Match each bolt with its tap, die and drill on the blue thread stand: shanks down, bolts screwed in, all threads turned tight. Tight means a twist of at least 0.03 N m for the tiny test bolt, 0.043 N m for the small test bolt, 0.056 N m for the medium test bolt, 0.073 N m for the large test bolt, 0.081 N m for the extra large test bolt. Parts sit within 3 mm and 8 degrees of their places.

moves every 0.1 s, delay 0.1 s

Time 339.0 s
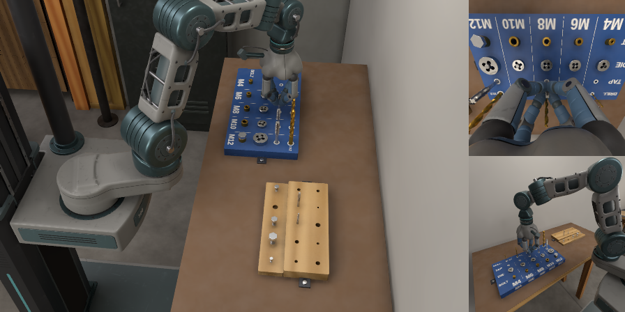C545 R531727530500600500577500563003t500490657i510500657m500512657r488500657e479640485

R500502499i489502494r511502494
Ri489502494m500486492r511502494
R500500500i489502494r511502494
Ri489502494r511502494
Rt500505498i492501496m500490495r508501496
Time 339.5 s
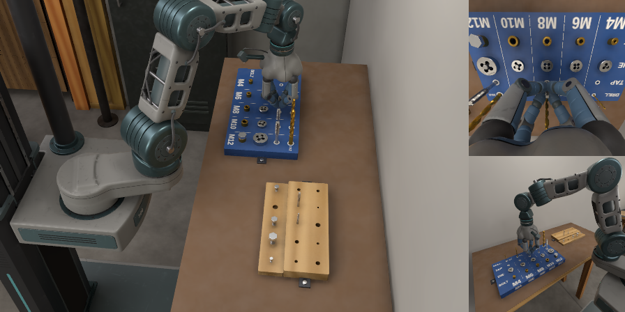C545 R532728530500600500577500563003t500490657i510500657m500512657r488500657e479640485

Rt500502499i497500498m500497498r503500498
Rt500499500i501500500m500501500r499500500
Rt500497500i503500500m500503500r497500500
Rt500495500i505500500m500505500r495500500
Rt500492500i507500500m500507500r493500500
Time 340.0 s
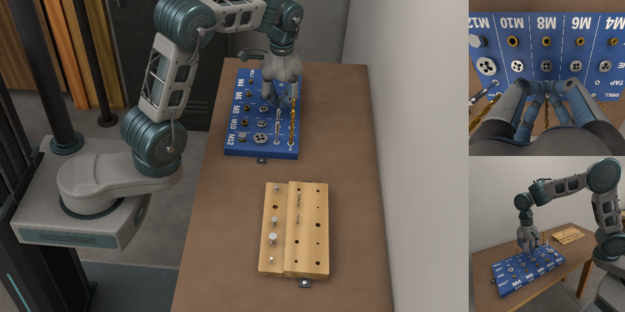C545 R532728530500600500577500563007t500488658i512500658m500514657r487500657e479640486

Rt500494500i505500500m500503500r496500500
Rt500497500
hold
Rr500500501
hold
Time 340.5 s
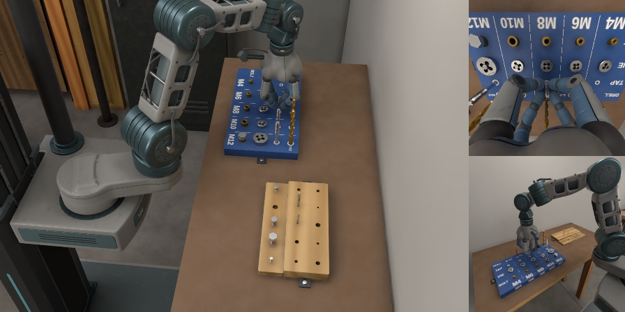C545 R532728530500600500577500563018t500481658i518500658m500519657r481500657e479640486

hold
hold
hold
hold
hold
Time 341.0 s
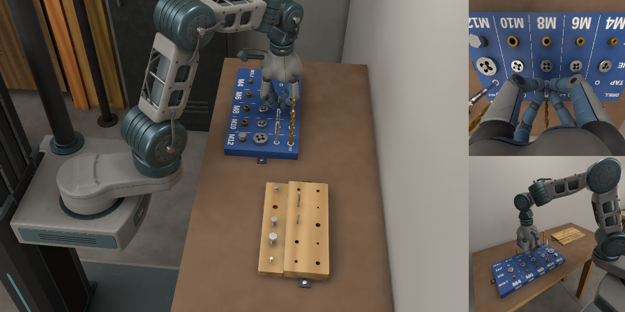C545 R532728530500600500577500563018t500481658i518500658m500518657r481500658e479640486

R500492500
R500483499t500501500i499500500r502500500
R499473498m500499500r501500500
R497468494
R493465482
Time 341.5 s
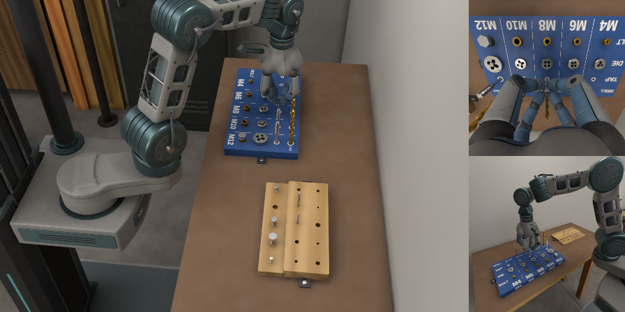C545 R531722530500600500577500563017t500482658i518500658m500518657r482500658e478639484

R488466469
R486474457
R487485450
R491494446
R493498445
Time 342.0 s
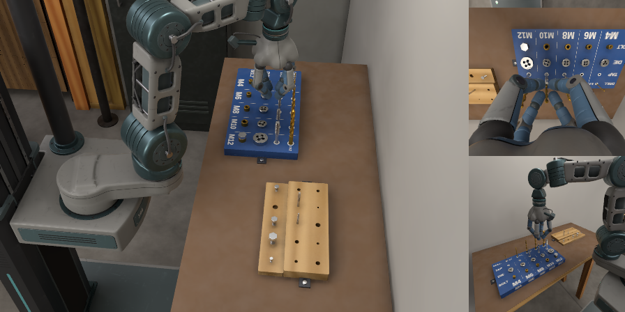C545 R526707513501600501578499563016t500482658i518500658m500517657r482500658e467635470

R496501445
R500504445
R504506445
R507508446
R510509447
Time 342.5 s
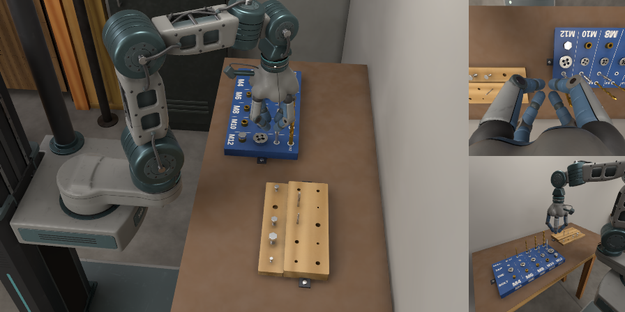C545 R525708483500600501577499563016t500482658i518500658m500517657r482500658e459634455

R513510448
R518512450
R521515453
R522520460
R520525469
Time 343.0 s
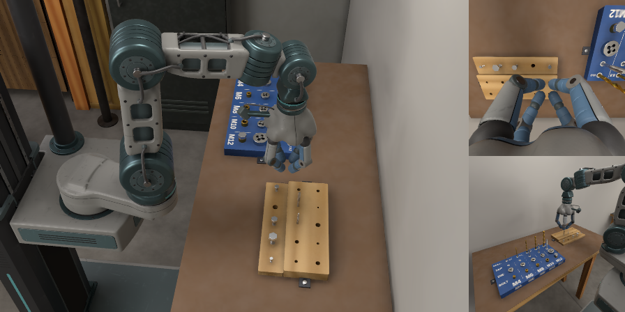C545 R533714457500600501577500563016t500482658i517500658m500517657r482500658e463635447

R513528483
R505527494
R500522500
R500516501
R500509501
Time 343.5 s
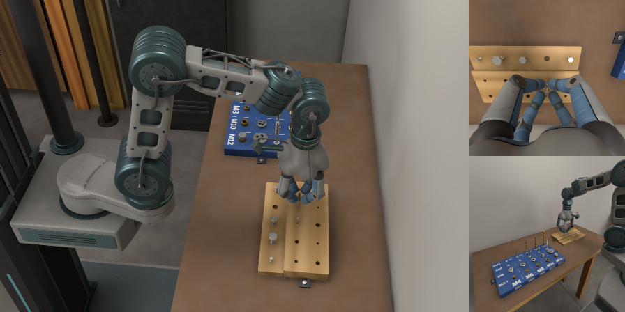C545 R539727448500600500577500563016t500482658i517500658m500517657r482500658e472636445

R500503501
hold
R500500500
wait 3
Rt500505500i495500500m500496500r506500500
hold
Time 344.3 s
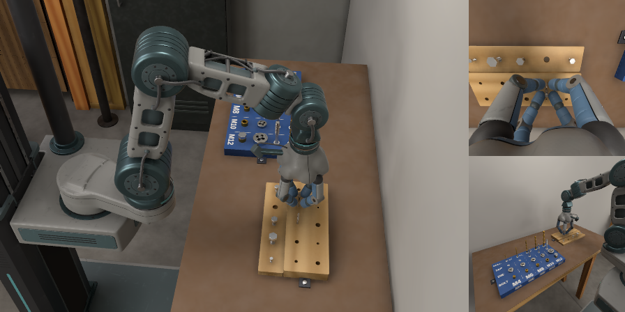C545 R539730448500600500577500563016t500482658i517500658m500517657r482500658e472636445

Rt500505500i495500500m500496501r506500500
Rt500505500i494500500m500495500r506500499
Rt500505500i495500500m500495500r506500500
Rt500506500i494500500m500494500r506500500
Rt500502499i497500499m500498499r503500499
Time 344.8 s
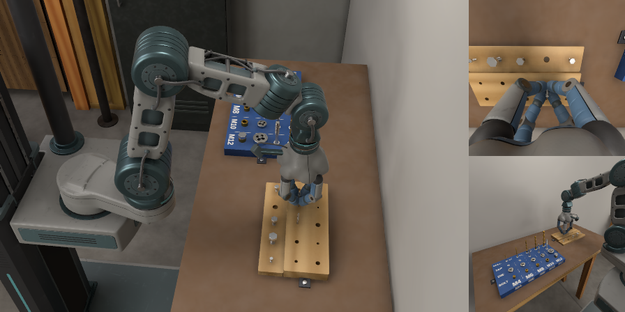C545 R539730448500600500577500563003t500490658i511500659m500512658r489500659e472636445

Rt500504497i492500495m500494496r507500495
Rt500507495i488500492m500489493r512500492
Rt500509495i486500491m500487492r514500491
Ri486500492
hold
Ri487500493r513500493
Rm500488494
hold
R500496500
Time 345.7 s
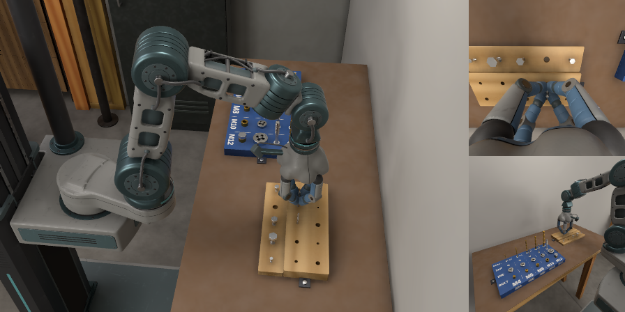C545 R539730448500600500577500563001t500491657i510500658m500511657r490500658e472636445

R500488500
R498480500
R496475501
R487475508
R473478518
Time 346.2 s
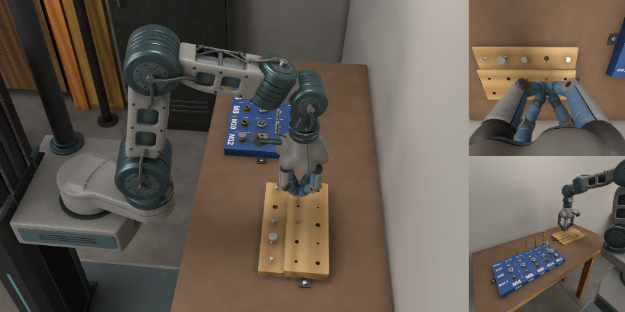C545 R537721448500600500577500563001t500491657i510500658m500511657r490500658e469636445

R463482527
R461487534
R466492541e472501501
R471494546
R476495549
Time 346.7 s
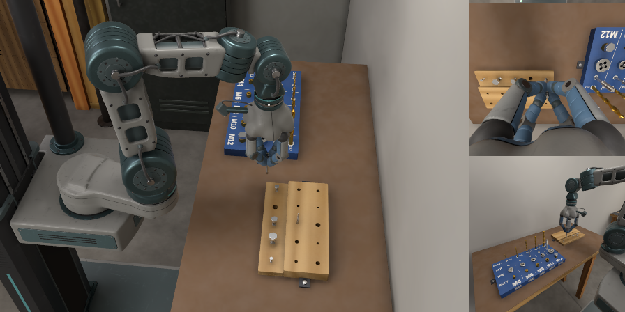C545 R520714465501600500578499563001t500491657i510500658m500511657r490500658e452635447

R481497552
R488498553
R494498554
R499498554
R503500554
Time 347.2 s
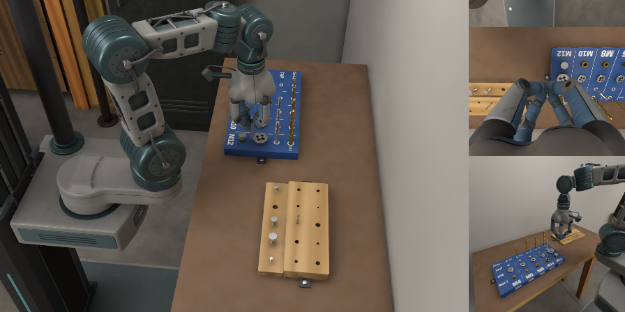C545 R512712493500600500578500563001t500491657i510500658m500511657r490500658e452635453

R508500553
R513501553
R517502552
R520503550
R524505548
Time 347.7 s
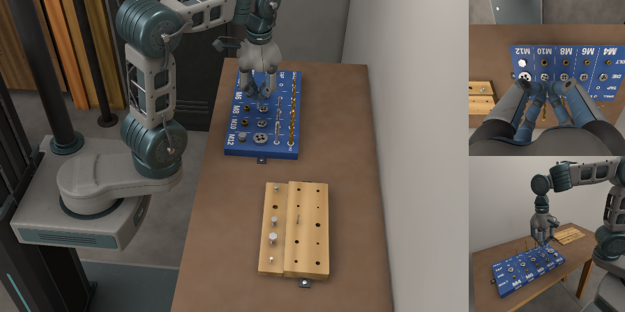C545 R518712521500600499577501563001t500491657i510500658m500511657r490500658e464635471

R527507547
R528510542
R527515536
R521517525
R511516512
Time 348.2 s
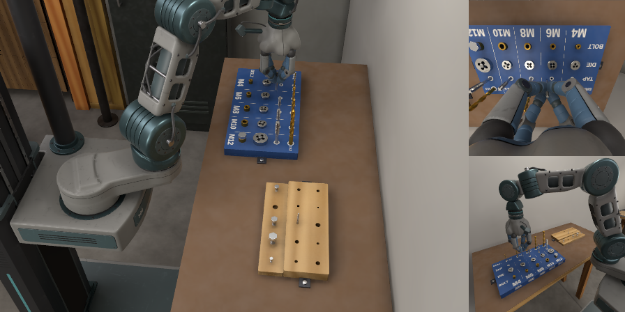C545 R531718543499600499577501563001t500491657i510500658m500511657r490500658e479641493

R504511502
R501505499
hold
hold
hold
hold
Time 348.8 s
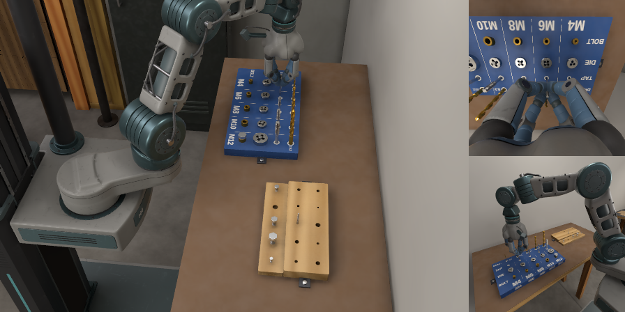C545 R533722545500600500577500563001t500491657i510500658m500511657r490500658e482644496

hold
hold
R501500499
R502499499
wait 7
R500501499
R500503499
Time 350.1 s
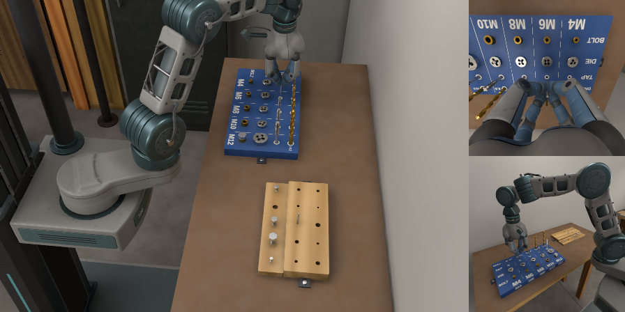C545 R534722545500600500577500563001t500491657i510500658m500511657r490500658e482644496

R500504500
R499505500
R499506500
R499506500
R500505500
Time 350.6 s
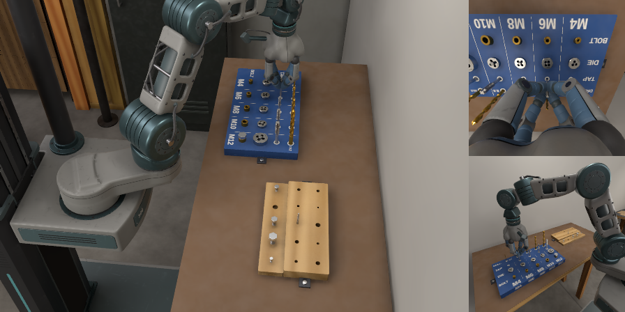C545 R534724545500600500577500563001t500491657i510500658m500511657r490500658e482644496

R500505500
R500506500
R500506500
R500505500
R500505500
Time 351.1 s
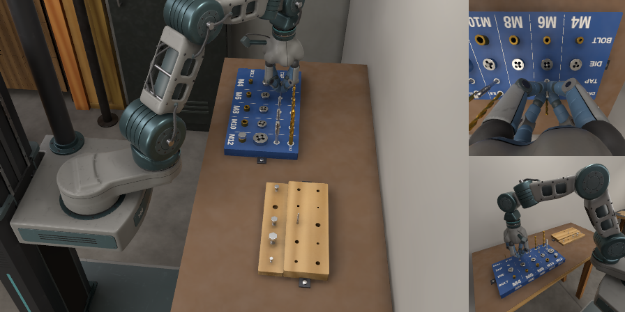C545 R534727545500600500577500563001t500491657i510500658m500511657r490500658e483644497

R500505500t500507496m500487492
R500505500
R500503500
hold
hold
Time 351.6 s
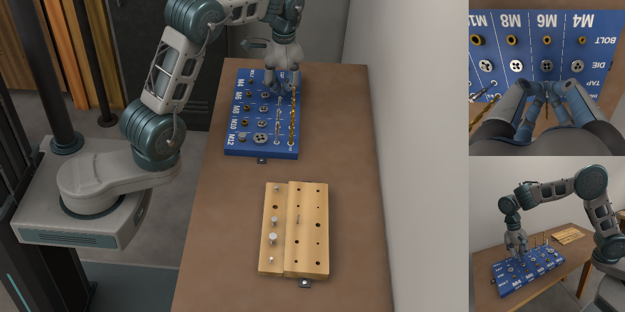C545 R534730545500600500577500563001t500491657i510500658m500510657r490500658e483645497

Rt500506497i490500495m500491495r510500494
Rt500502499i497500498m500497498r504500498
Rt500499500i501500500m500501500r499500500
Rt500497500i503500500m500503500r497500500
Rt500495500i505500500m500505500r495500500
Rt500493500i507500500m500507500r493500500
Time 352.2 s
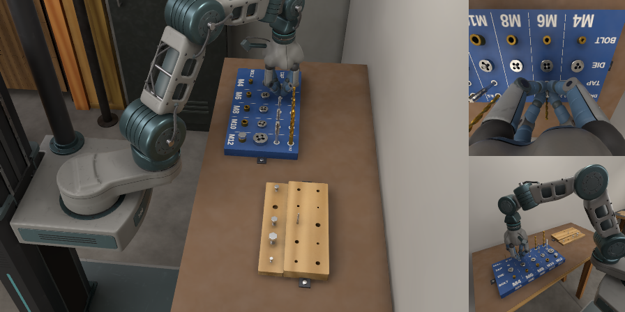C545 R534730545500600500577500563006t500488657i513500658m500513657r488500658e483645497

Rt500495500i505500500m500504500r495500500
Ri502500500
hold
hold
R500492499
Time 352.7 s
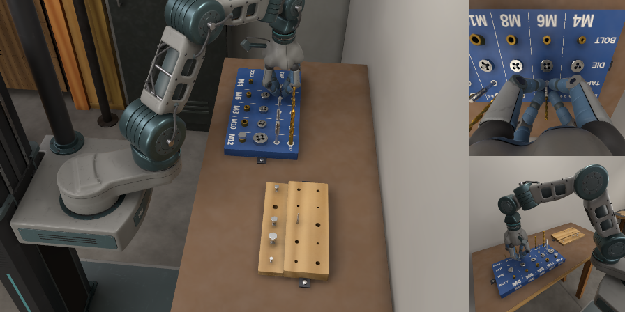C545 R534730545500600500577500563016t500483657i518500658m500518657r482500658e483645497

R500483499
R499473498
R497468493
R493466480
R488468465
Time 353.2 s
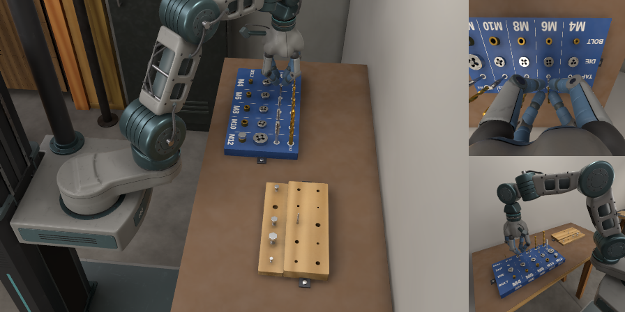C545 R533718543500600500577500563016t500482657i518500658m500518657r482500658e481643495

R486476454
R487485448
R490493446
R491497445
R493500444
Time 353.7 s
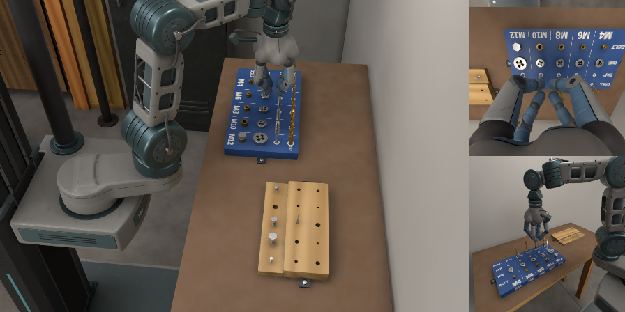C545 R527708517501600501577499563016t500482657i518500658m500518657r482500658e470636476

R495501444
R498503444
R499504445
R501505445
R503506445
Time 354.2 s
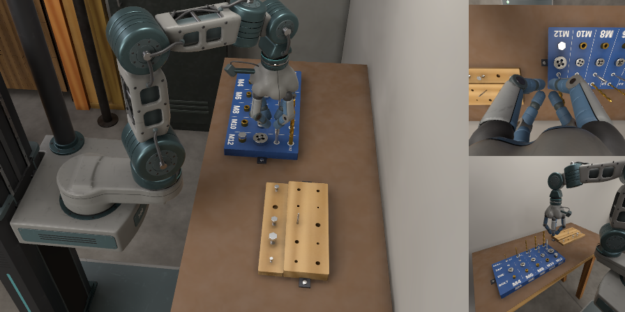C545 R525710488500600501577499563016t500482657i518500658m500518657r482500658e461634459

R505507445
R507508445
R509509446
R511510447
R514511448
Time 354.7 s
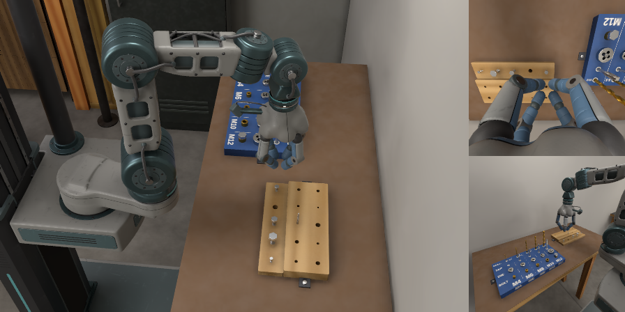C545 R529714459500600501577500563016t500482657i518500658m500518657r482500658e458634449

R517513450
R518518456
R517523464
R510527479
R504527493
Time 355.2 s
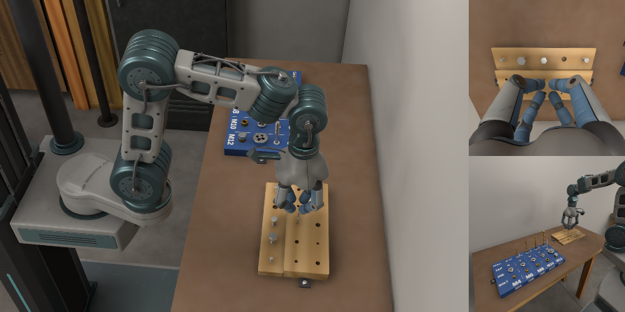C545 R537724436499600501577500563016t500482657i518500658m500518657r482500658e468636441

R501522501
R500517502
R500509501
hold
hold
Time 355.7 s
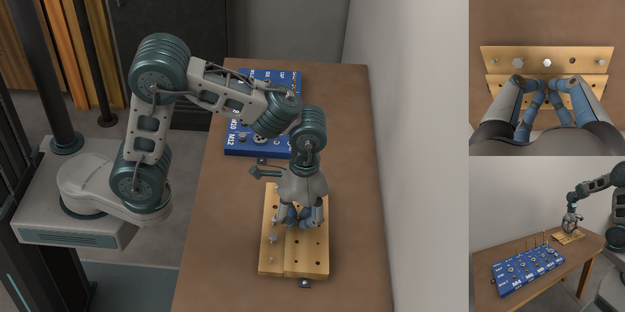C545 R538733435500600500577500563016t500482657i518500658m500518657r482500658e473637440

hold
hold
hold
R500500500
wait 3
Rt500505500i494500499m500495500r506500499
R499500501
Rt500505500i494500500m500495500r506500500
R500500500t500505500i495500500m500495500r505500500
Rt500505500i495500500m500495500r505500500
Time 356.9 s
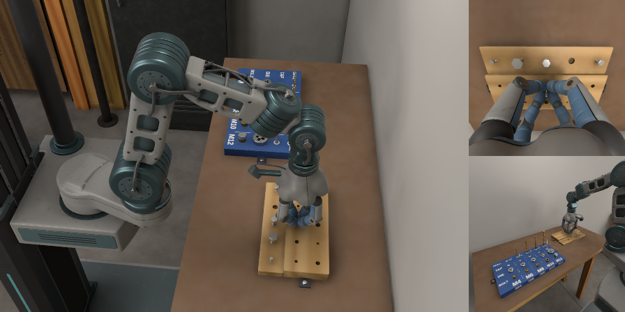C545 R537733436500600500577500563007t500487658i512500658m500513658r488500658e472637441

Rt500506500i494500500m500494500r506500500
Rt500505499i494500499m500493499
Rt500503498i495500497m500495497r505500497
Rt500505496i491500494m500491494r509500494
Rt500508494i486500491m500487491r514500491
Rt500508495i487500492r513500492
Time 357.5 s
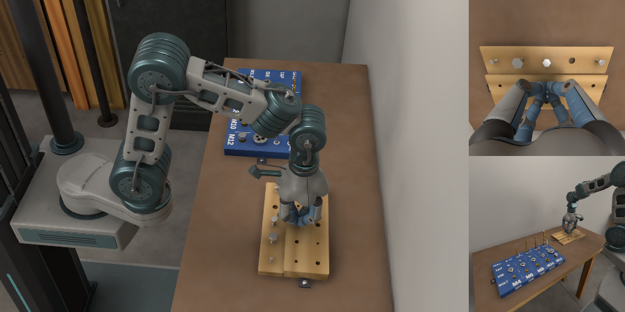C545 R538733435500600500577500563000t500492657i509500658m500510658r491500658e472637441

R500498500t500507496m500488493
R500492500
R499484501
R497477502
R493475505
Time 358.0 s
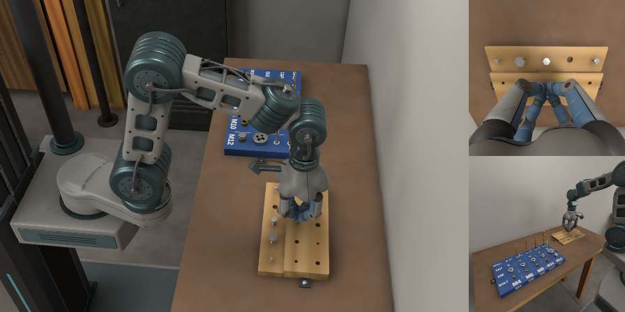C545 R537728436500600500577500563000t500492657i509500657m500510657r491500657e471636441

R482477515
R471481528
R466486538
R468490543
R473493546
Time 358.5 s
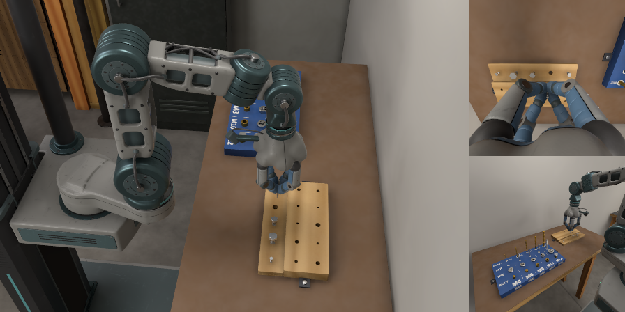C545 R525718448501600500577499563000t500492657i509500657m500510657r491500657e456634444

R476495549e483502505
R481496552
R485497553
R489498554
R492499554
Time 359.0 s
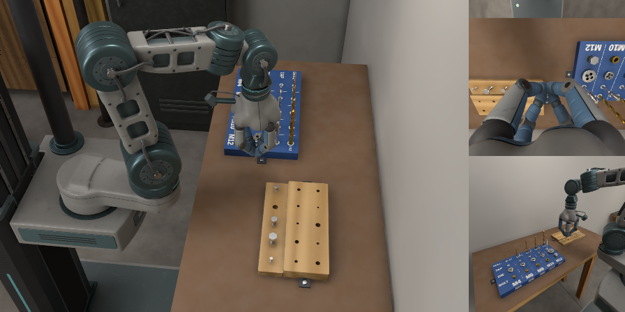C545 R514715475501600500578500563000t500492657i509500657m500510657r491500657e448635448

R496499555
R499499555
R503499555
R506500554
R509500554
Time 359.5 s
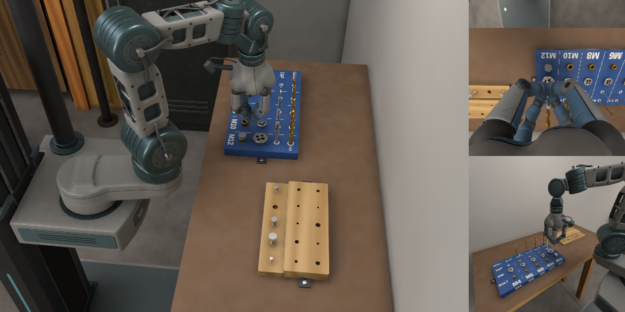C545 R513715504500600499578500563000t500492657i509500657m500510657r491500657e456634460

R511501553
R513502552
R516502552
R519503551
R521504550
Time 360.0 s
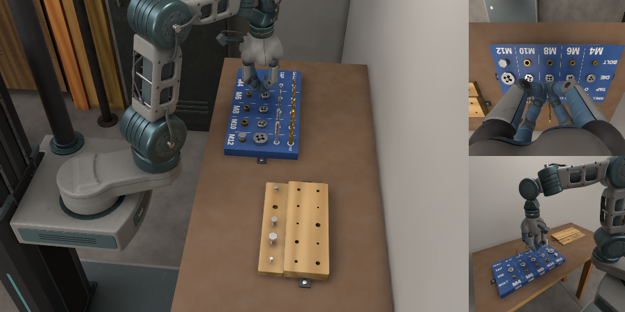C545 R520716532500600499577501563000t500492657i509500657m500510657r491500657e468636481

R524506549
R525508546
R526512540
R523515533t500506497
R515516520
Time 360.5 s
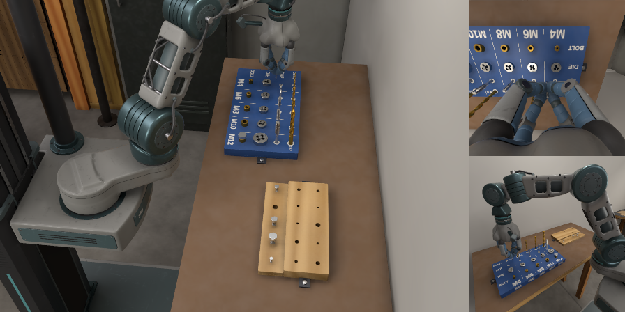C545 R532720557499600499577501563000t500492657i509500657m500510657r491500657e481646503

R507514507
R502508499
hold
R500500500
hold
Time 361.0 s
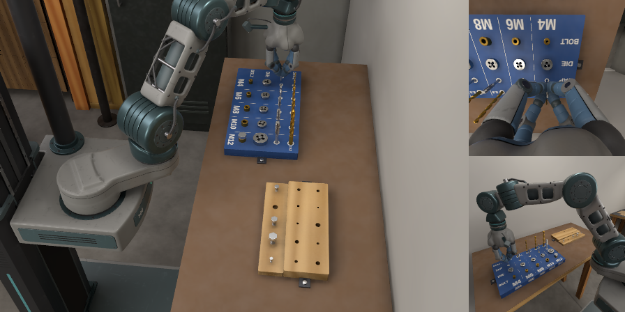C545 R535725560500600500577500563000t500492657i509500657m500510657r491500657e485650509

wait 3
R500501499
R501502499
R501504500
R502505500
R501505500
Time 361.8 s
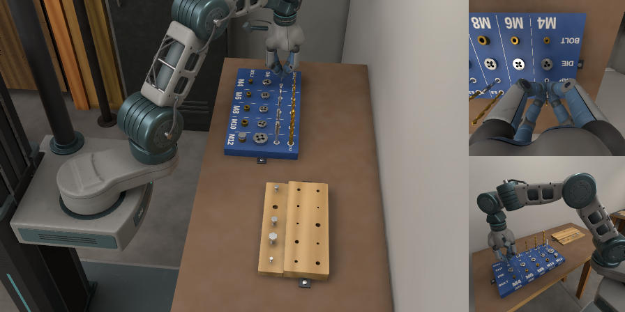C545 R535726560500600500577500563000t500492657i509500657m500510657r491500657e485650509

R500505499
R500505499
R500505500
R500505500
R500505500
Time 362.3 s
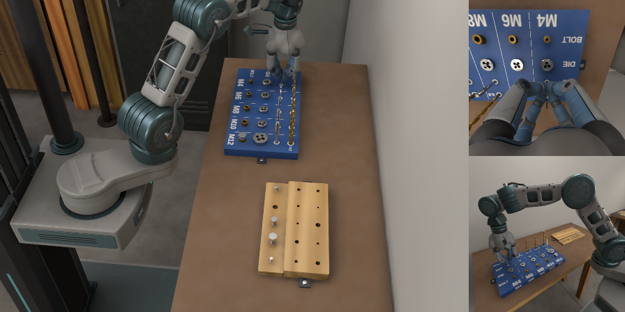C545 R535729560500600500577500563000t500492657i509500657m500510657r491500657e486651509

R500505500
R500506500
R500505500
R500504500
R500503500
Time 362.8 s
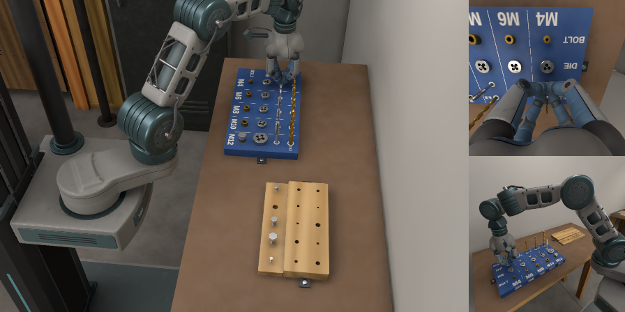C545 R535732560500600500577500563000t500492657i509500657m500510657r491500657e486651509

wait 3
Rt500503499i493500497m500494497r507500497
Rt500501500i499500500m500499500r499500500
Rt500498500i502500500m500502500r498500500
Rt500496499i504500499m500504499r496500499
Rt500492499i508500499m500507499r493500499
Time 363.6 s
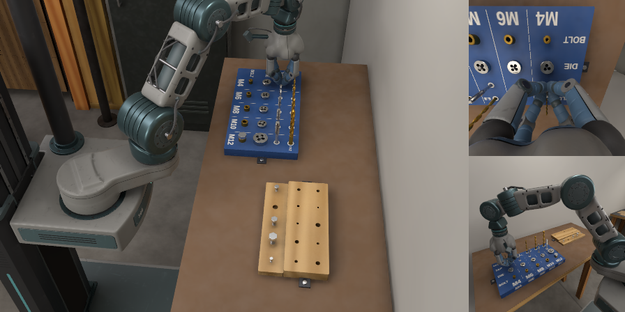C545 R535732560500600500577500563001t500491658i510500658m500511658r489500658e486651509

Rt500492500m500506500
Rt500495500
Rt500499500i502500500
Rt500500501
hold
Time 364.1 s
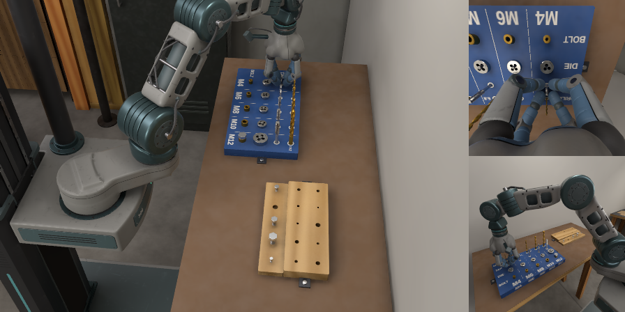C545 R535732560500600500577500563016t500482657i518500657m500518657r483500657e486651509

hold
hold
hold
hold
hold
R500492500
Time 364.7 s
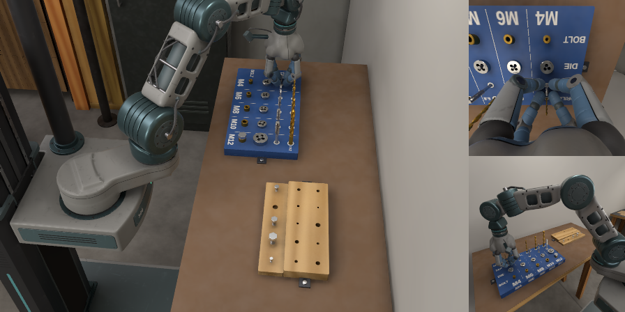C545 R535732560500600500577500563016t500482658i518500657m500518657r482500657e486651509

R500483499t500494499i506500500m500506500r494500500
R499473497500498500500
R497468493500496500500t500495500
R491468479500493500500
R486470465500490500500
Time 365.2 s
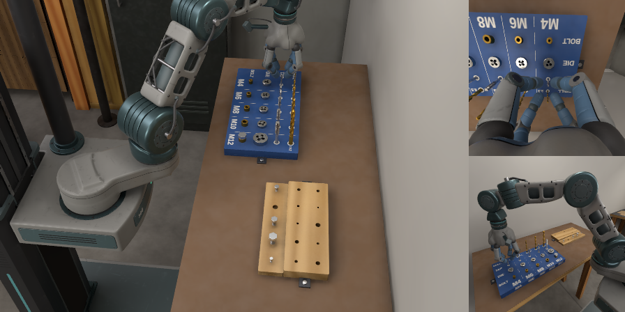C545 R535722559500600500576500565027t500477657i523500657m500523657r477500657e484649507

R484477454500487500500
R484486449499485501500
R484493447499484501500
R485496446500483501500
R487498446500482501500
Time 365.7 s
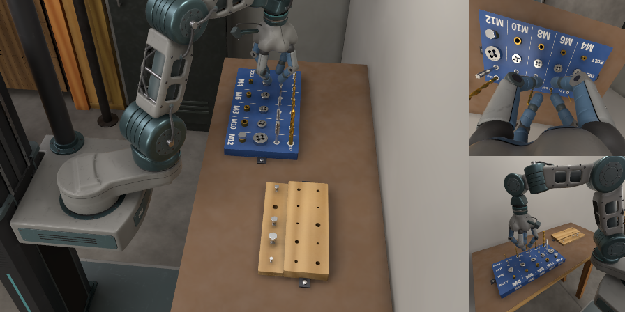C545 R527712536501600500558499581028t500476658i524500657m500524657r477500657e474638486

R488500446499481500500
R490502448499481500500
R491502448499481501500
R493503449499481501500
R493504450499481501500
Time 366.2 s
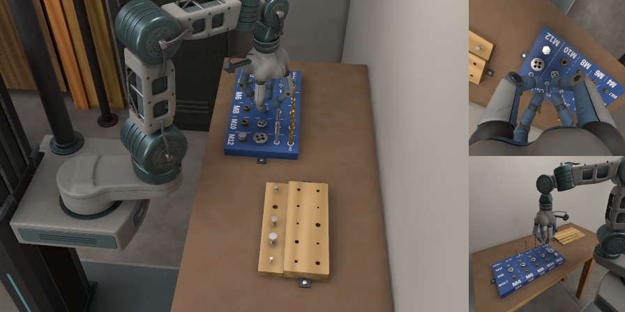C545 R521712507501600501527499596028t500476658i524500657m500524657r477500657e464635465

R494504451499482500500
R495505451500481500500
R496506450500481500500
R497506449499481500500
R498506448499481500500
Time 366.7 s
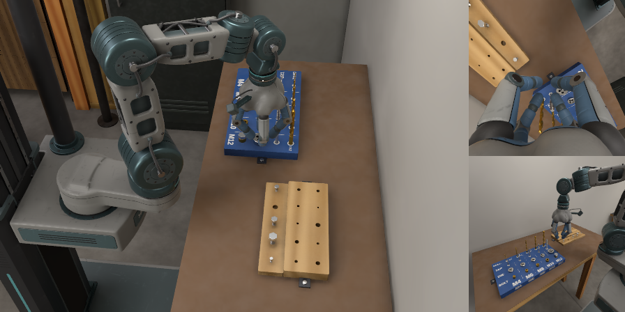C545 R518715481500600501492499600028t500476658i524500657m500524657r477500657e455634449

R499507447499481500500
R501508446500482500500
R502508446500483500500
R504509446499483500500
R506511446499484500500
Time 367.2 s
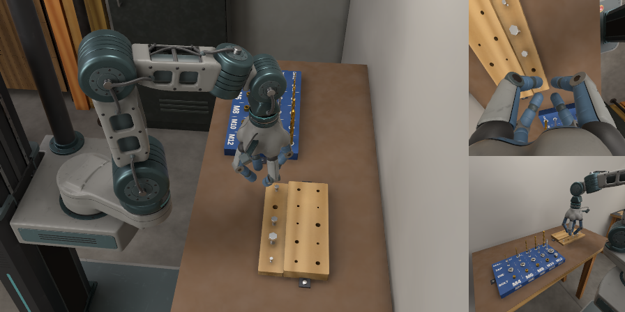C545 R518719453500600501460499592028t500476658i524500657m500524657r477500657e450634439

R508513448499486500500
R509516451499488500500
R508521463499491499500
R507525477500494499500
R504522490
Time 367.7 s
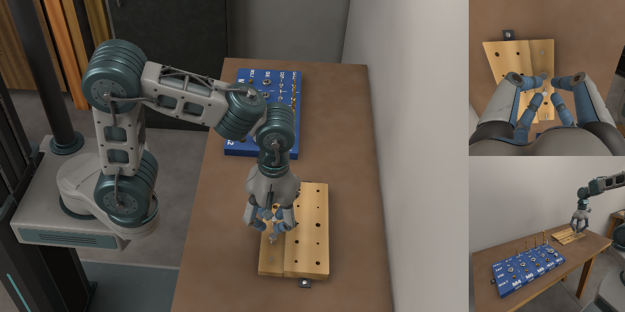C545 R522727427500600500439499579028t500476658i524500657m500524657r477500657e456635432

R502516497499499500500
R500509500
hold
hold
hold
